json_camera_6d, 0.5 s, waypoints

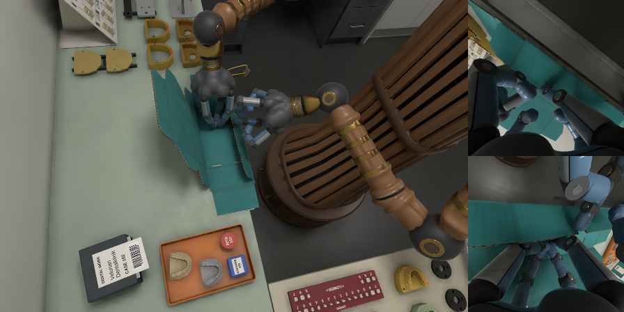R -59 -118 878, 2 75 66, -42 61 -67, 0, tips 0 -1 174, 13 3 180, 0 13 180, -12 2 179. L 15 -109 844, -85 15 50, 52 39 76, 9, tips 0 -6 176, 35 0 132, 0 -34 132, -34 0 132. Base. Camera 1624, 12 -39 -91
{"right": {"position": [-0.059, -0.118, 0.878], "rotation": [0.905, 0.264, -0.333, -0.424, 0.607, -0.672], "gripper": 0.000, "thumb": [0.000, -0.001, 0.174], "index": [0.013, 0.003, 0.180], "middle": [0.000, 0.013, 0.180], "ring": [-0.012, 0.002, 0.179]}, "left": {"position": [0.015, -0.109, 0.844], "rotation": [0.083, -0.910, 0.407, 0.518, 0.388, 0.762], "gripper": 0.009, "thumb": [0.000, -0.006, 0.176], "index": [0.035, 0.000, 0.132], "middle": [0.000, -0.034, 0.132], "ring": [-0.034, 0.000, 0.132]}, "base": [0.000, 0.000, 0.000]}

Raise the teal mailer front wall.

{"right": {"position": [-0.058, -0.116, 0.884], "rotation": [0.904, 0.266, -0.335, -0.427, 0.612, -0.665], "gripper": 0.000, "thumb": [0.000, -0.006, 0.176], "index": [0.000, 0.004, 0.172], "middle": [0.000, -0.001, 0.171], "ring": [0.000, 0.000, 0.172]}, "left": {"position": [0.074, -0.106, 0.843], "rotation": [0.142, -0.901, 0.410, 0.630, 0.401, 0.665], "gripper": 0.014, "thumb": [0.000, 0.000, 0.179], "index": [0.035, 0.000, 0.132], "middle": [0.000, -0.034, 0.132], "ring": [-0.034, 0.000, 0.132]}, "base": [0.000, 0.000, 0.000]}
